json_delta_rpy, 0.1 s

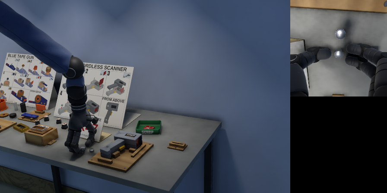R 616 -517 825, 0 1 -100, -78 63 0, 30, tips 0 -27 159, 15 25 160, -15 26 160. Camera -708 -585 1520, 93 -14 -34, -17 -98 -5

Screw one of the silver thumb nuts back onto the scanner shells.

{"arm": {"position": {"x": -0.1, "y": -0.1, "z": 0.0}}}
